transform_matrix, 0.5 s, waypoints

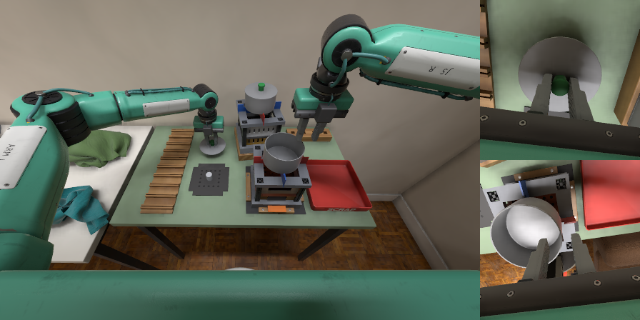R 473 -177 265, 1 0 -100, 0 -100 0, 30. L 670 119 49, 0 0 -100, -2 -100 0, 22. Base. Head 0 50. Camera 132 0 576, 64 0 -77, 0 -100 0
right matrix: 1.000 0.002 0.010 0.473 0.002 -1.000 0.000 -0.177 0.010 0.000 -1.000 0.265; gripper: 0.030
left matrix: 1.000 -0.016 0.003 0.670 -0.016 -1.000 0.003 0.119 0.003 -0.003 -1.000 0.049; gripper: 0.022
base: 0.000 0.000 0.000
head: -0.001 0.874

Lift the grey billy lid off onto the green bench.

right matrix: 1.000 -0.010 0.012 0.472 -0.010 -1.000 0.000 -0.179 0.012 0.000 -1.000 0.219
left matrix: 1.000 -0.016 -0.001 0.671 -0.016 -1.000 0.009 0.117 -0.001 -0.009 -1.000 0.027; gripper: 0.000
base: 0.000 0.000 0.001
